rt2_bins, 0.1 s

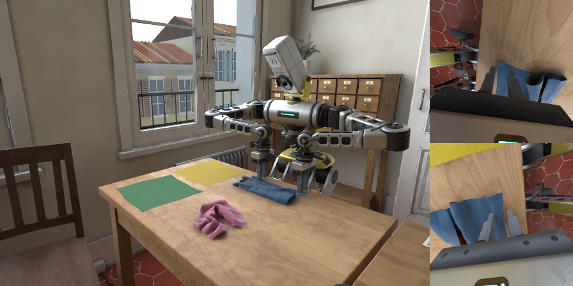R 299 -6 760, 1 0 -100, -100 3 -1, 26. L 306 202 762, 0 0 -100, 100 -2 0, 26. Base. Camera 1269 690 1210, -67 -70 -24, -72 69 -1

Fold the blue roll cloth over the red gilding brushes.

0 128 128 129 128 128 128 195 128 128 129 128 128 128 195 128 128 128
